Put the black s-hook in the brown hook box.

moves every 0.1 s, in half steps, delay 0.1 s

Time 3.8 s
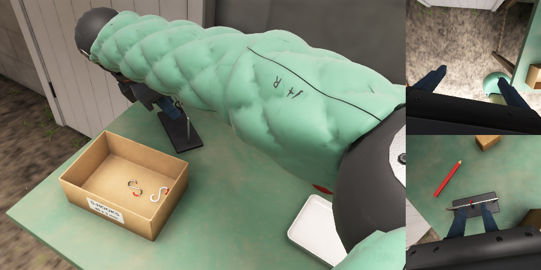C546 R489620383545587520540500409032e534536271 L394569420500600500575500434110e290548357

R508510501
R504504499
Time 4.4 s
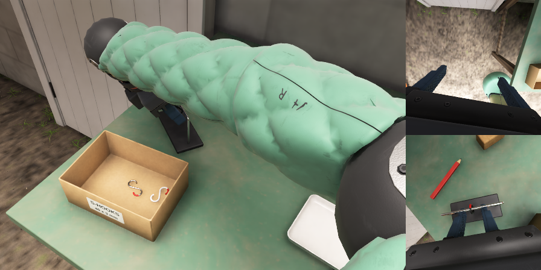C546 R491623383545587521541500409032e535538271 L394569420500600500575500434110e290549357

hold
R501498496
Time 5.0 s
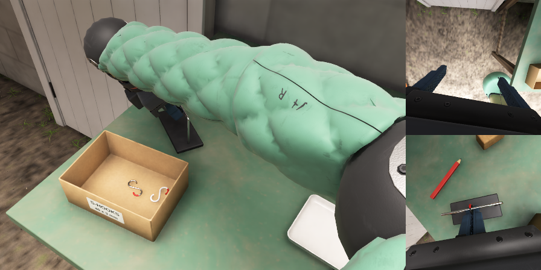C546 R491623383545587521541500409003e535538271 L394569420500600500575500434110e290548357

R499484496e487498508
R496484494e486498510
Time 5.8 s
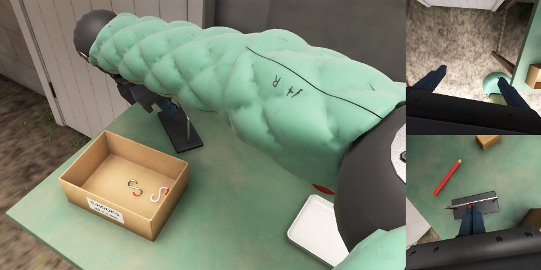C546 R488619382545587521541500409002e533535271 L394569420500600500575500434110e290548357

R480466489
R481452487
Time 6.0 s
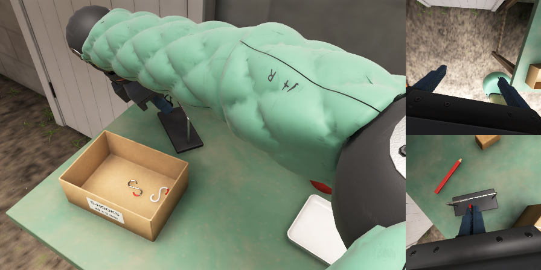C546 R485616381545587521541500409002e532533270 L394569420500600500575500434110e290548357

R489456490
R496474494
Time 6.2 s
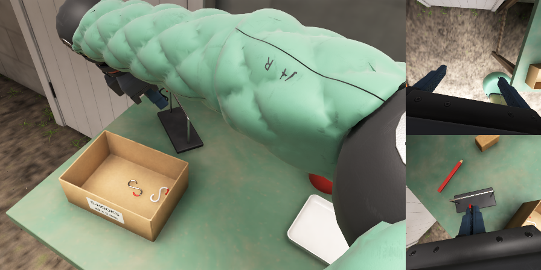C546 R484611380545587521541500409002e532531270 L394569420500600500575500434110e290548357

hold
hold
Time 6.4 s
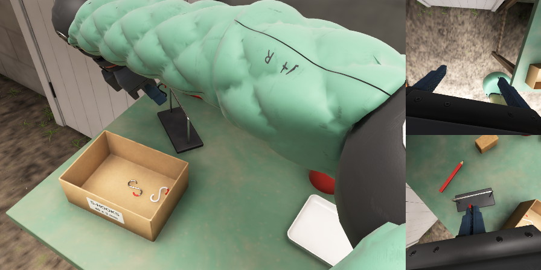C546 R483610380545587521541500409002e531530269 L394569420500600500575500434110e290548357

hold
hold
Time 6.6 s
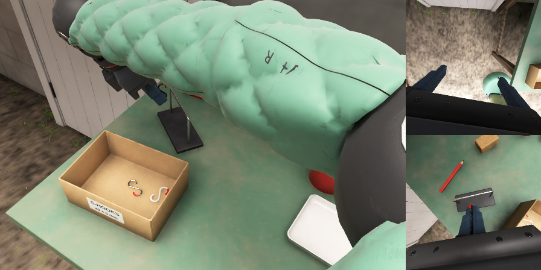C546 R483610380545587520541500409002e531530269 L394569420500600500575500434110e290548357

hold
R499496497
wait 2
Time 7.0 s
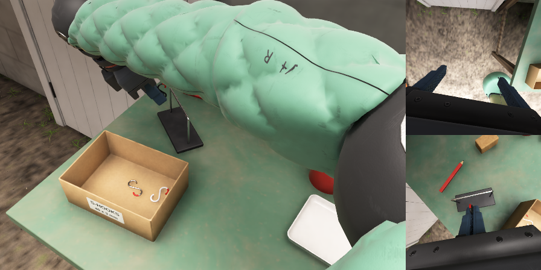C546 R483610380545587521541500409002e531530269 L394569420500600500575500434110e290548357

R499496496
hold
R497496495
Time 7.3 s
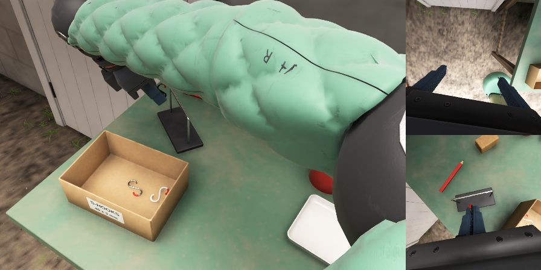C546 R483610380545587521541500409002e531530269 L394569420500600500575500434110e290548357

R491494482494492504500
R479492468490484511500
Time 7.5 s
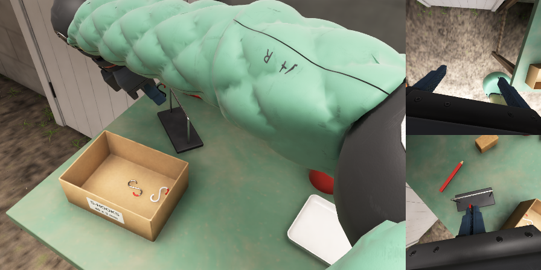C546 R483610380545587521541500409002e531529269 L394569420500600500575500434110e290548357

R473492455486478516500
R471494448484474518500
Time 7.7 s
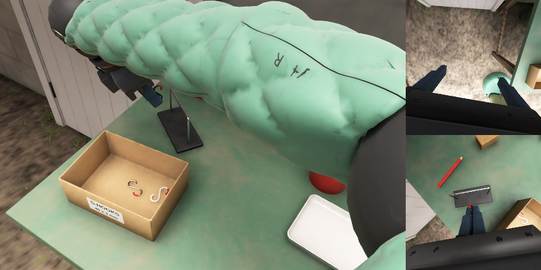C546 R480609377541589520546499411003e534530267 L394569420500600500575500434110e290548357

R467494447483474520500 L501496496
R465496446483474520500
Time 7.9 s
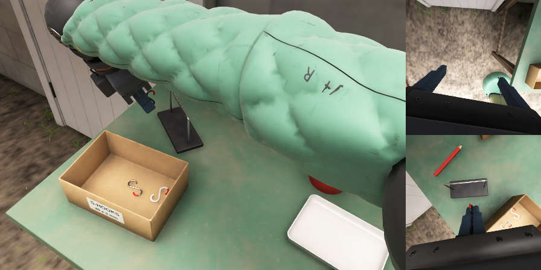C546 R477609371533593518555497416003e538531265 L394569420500600500575500434110e290548357

R463498446480472521500
R466498444480472521500
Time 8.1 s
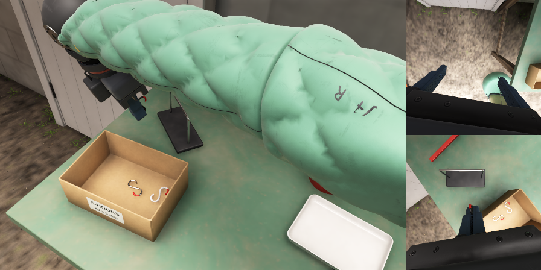C546 R473608366524596515563496422003e542533263 L394569420500600500575500434110e290548357

R466500444483474520500e522534497
R468504445483474520500e520534498
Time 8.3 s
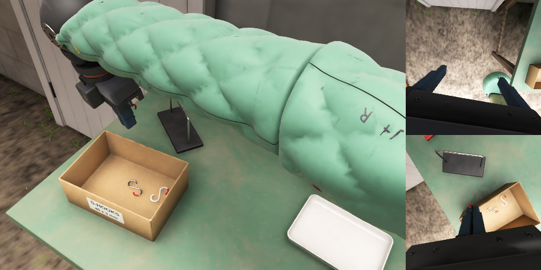C546 R469609360515598511571496430003e545537261 L394569420500600500575500434110e290548357

R465512446484476518500
R470524450487480515500
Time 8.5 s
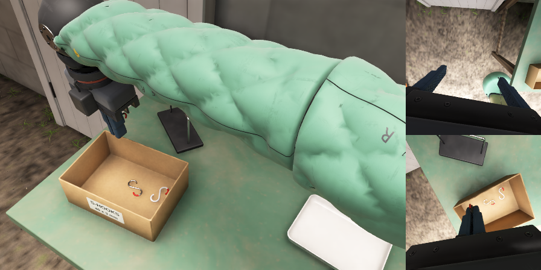C546 R466609354507600506578498438003e548539260 L394569420500600500575500434110e290548357

R480552464
R490574478497496503500
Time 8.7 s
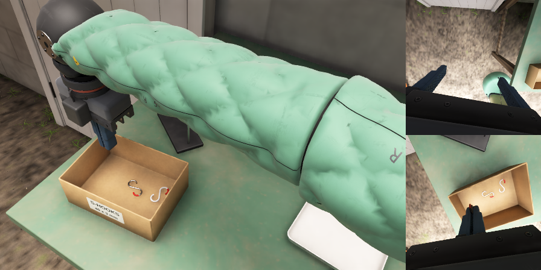C546 R462612349502600501583499444003e550543259 L394569420500600500575500434110e290549357

R494578487
R497568495
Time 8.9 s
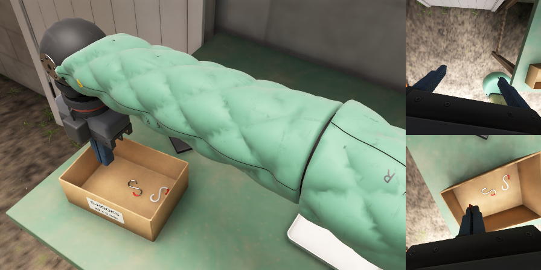C546 R461620347500600500584500445002e551548260 L394569420500600500575500434110e290549357

R501546498e495528515
R501530496
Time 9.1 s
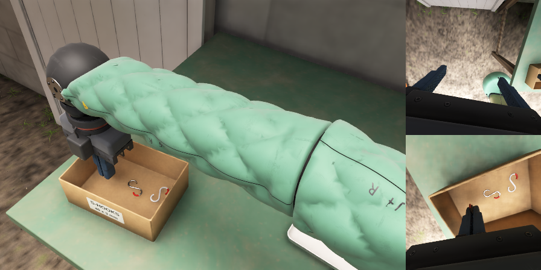C546 R461628347500600500584500445002e552552262 L394569420500600500575500434110e290549357

R501514496
hold
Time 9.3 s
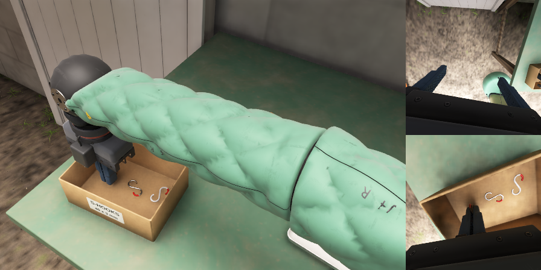C546 R461632347500600500584500445002e552553262 L394569420500600500575500434110e290549357

R501496498
hold
R499496497500500500518
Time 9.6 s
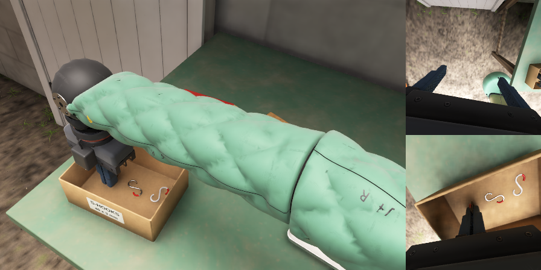C546 R461632347500600500584500445002e552554262 L394569420500600500575500434110e290549357

hold
hold
hold
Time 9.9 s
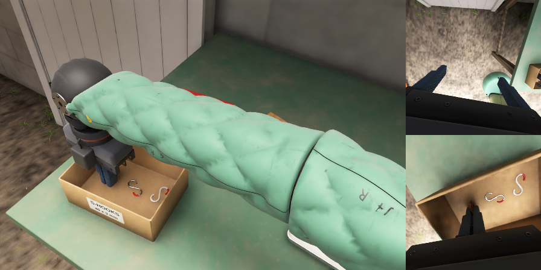C546 R460632347500600500584500445006e552554262 L394569420500600500575500434110e290549357

R501496498
R501486498
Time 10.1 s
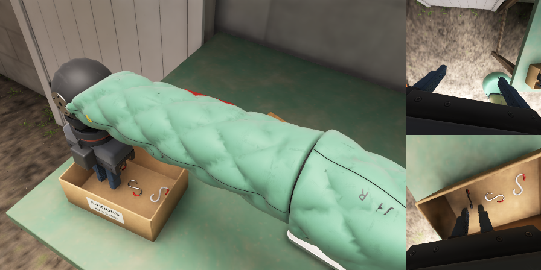C546 R460632347500600500584500445020e552554262 L394569420500600500575500434110e290549357

R501470498
R501444498
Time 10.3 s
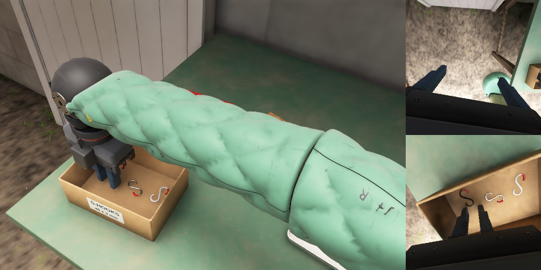C546 R461632347500600500584500445020e552553262 L394569420500600500575500434110e290549357

R499420496
R499400496e490456492
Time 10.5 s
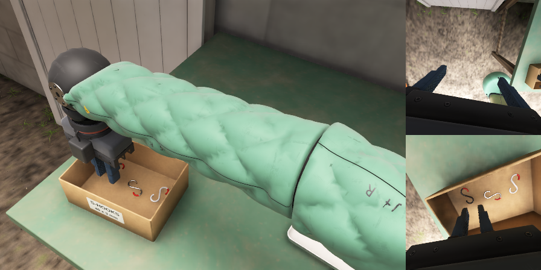C546 R461626347500600500584500445020e552551261 L394569420500600500575500434110e290549357

R499394497e488452492
R501404498
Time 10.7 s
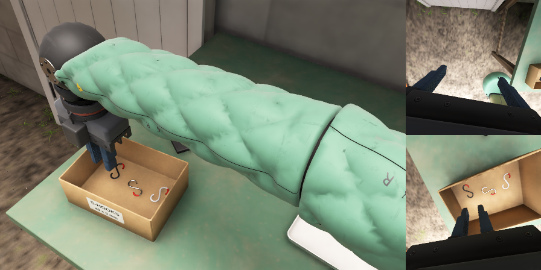C546 R461616346500600500584500445020e551545259 L394569420500600500575500434110e290549357

R501422498
R501454498
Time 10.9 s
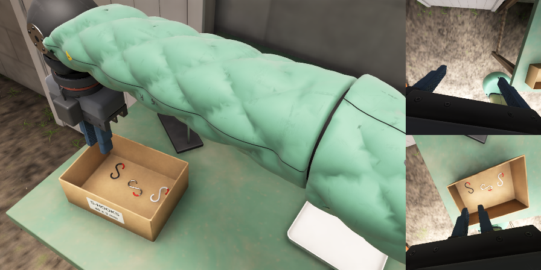C546 R461605347500600500584500445020e550540258 L394569420500600500575500434110e290548357

L501496498
R499496496
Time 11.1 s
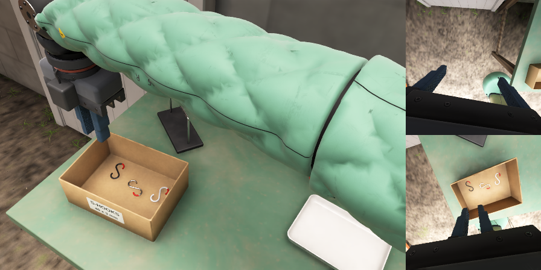C546 R461600347500600500584500445020e550538257 L394569420500600500575500434110e290548357

hold
hold
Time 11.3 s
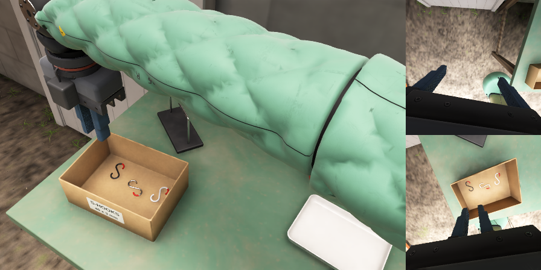C546 R461600347500600500584500445020e550538257 L394569420500600500575500434110e290548357

hold
R501498498
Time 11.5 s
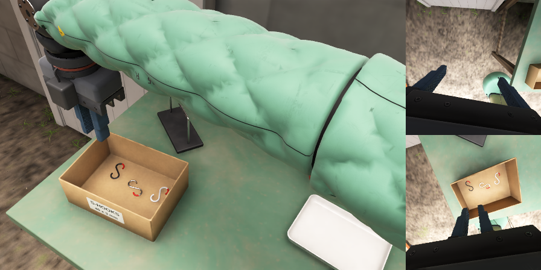C546 R460600346500600500584500445020e550538257 L394569420500600500575500434110e290548357

hold
hold
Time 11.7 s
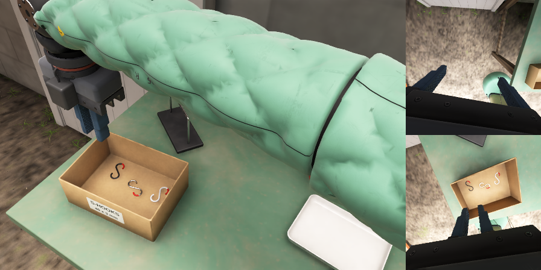C546 R461600346500600500584500445020e550538257 L394569420500600500575500434110e290548357

hold
hold
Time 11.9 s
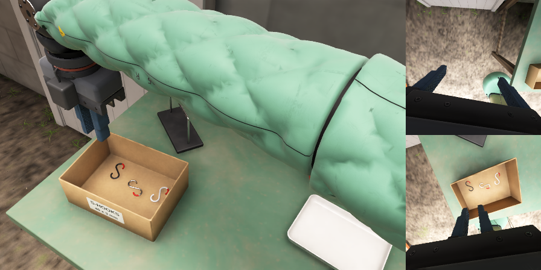C546 R461600347500600500584500445020e550538257 L394569420500600500575500434110e290548357

hold
hold
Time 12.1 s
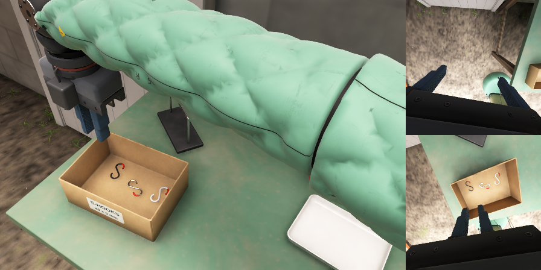C546 R461600347500600500584500445020e550538257 L394569420500600500575500434110e290548357

done
